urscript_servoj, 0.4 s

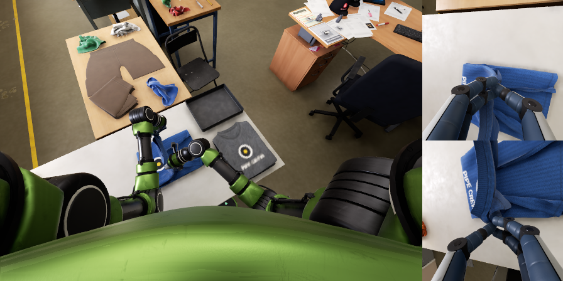R joints -46 -3 100 56 -69 101, 301 189 186, 0 39 -92, 41 -84 -36, 0, tips 0 -4 145, 12 8 146, -12 5 146. L joints 8 0 105 19 -87 108, 495 291 183, 3 34 -94, 48 -83 -28, 0, tips 0 6 143, 12 -1 145, -12 4 144. Torso joints 798. Base. Head -1 66. Camera 90 1 980, 40 -1 -92, -2 -100 0
servoj([-0.8090, -0.0545, 1.7450, 0.9743, -1.1961, 1.7541]) # right
rq_move(255) # right
set_thumb([0.000, -0.004, 0.145]) # right
set_index([0.012, 0.008, 0.146]) # right
set_middle([-0.012, 0.005, 0.146]) # right
servoj([0.1406, -0.0043, 1.8291, 0.3254, -1.5147, 1.8918]) # left
rq_move(255) # left
set_thumb([0.000, 0.006, 0.143]) # left
set_index([0.012, -0.001, 0.145]) # left
set_middle([-0.012, 0.004, 0.144]) # left
set_torso([0.798])
set_base([0.000, 0.000, 0.0000])
set_head([-0.0228, 1.1561])

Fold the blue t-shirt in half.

servoj([-0.5528, -0.0306, 1.4803, 1.2281, -1.3623, 1.4361]) # right
set_thumb([0.000, 0.025, 0.125]) # right
set_index([0.012, -0.015, 0.134]) # right
set_middle([-0.012, -0.019, 0.133]) # right
servoj([-0.1033, 0.1836, 1.4175, 0.0818, -1.4184, 2.1231]) # left
set_thumb([0.000, -0.017, 0.128]) # left
set_index([0.012, 0.019, 0.133]) # left
set_middle([-0.012, 0.021, 0.132]) # left
set_base([0.000, 0.000, -0.0001])
